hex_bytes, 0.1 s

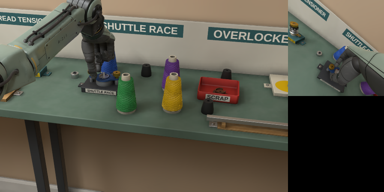R -141 484 995, 0 100 0, 19 0 98, 14, tips 19 33 149, 20 79 150, 8 52 90, -13 48 80. Camera 546, 0 50 87, 100 -1 0

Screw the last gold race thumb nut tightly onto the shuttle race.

85180B808800800801DF8800800800800800800800800800800800800
